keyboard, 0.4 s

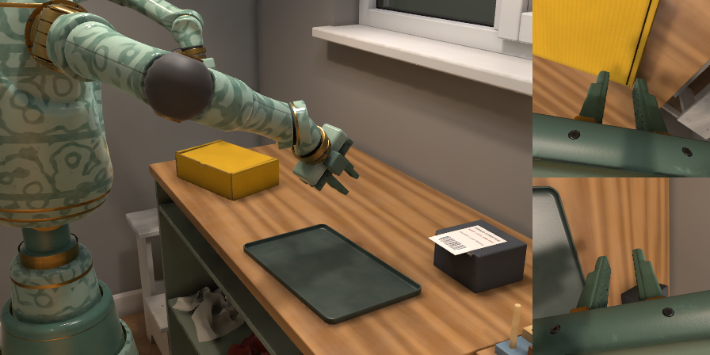R 145 459 1185, 53 70 48, 59 -71 38, 27. L -175 431 1679, 16 97 -20, -64 26 72, 28. Base. Camera 605, -1 35 94, 100 3 0

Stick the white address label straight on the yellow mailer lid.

R> d38 f6 s60 i3 e1 l2
